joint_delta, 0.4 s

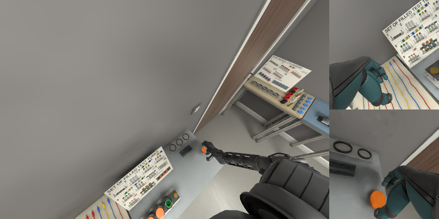R joints -29 46 -30 75 -46 -26 124, 202 -483 47, 0 1 -100, 87 -49 -1, 60, tips 15 9 124, 24 84 125, 6 84 125, -10 40 66. L joints 3 87 -103 124 -61 -57 134, 85 368 242, 0 0 -100, -100 1 0, 35, tips 15 -22 124, 24 -72 125, 6 -72 125, -10 -40 66. Torso joints 705. Base. Camera 217 -43 1057, 45 -34 -83, -60 -80 0

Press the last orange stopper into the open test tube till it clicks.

R504493501491492502502500t500500500i500500500m500500500r500500499 L500500500500500500500499t500500500i500500500m500500500r500500500 B500500500
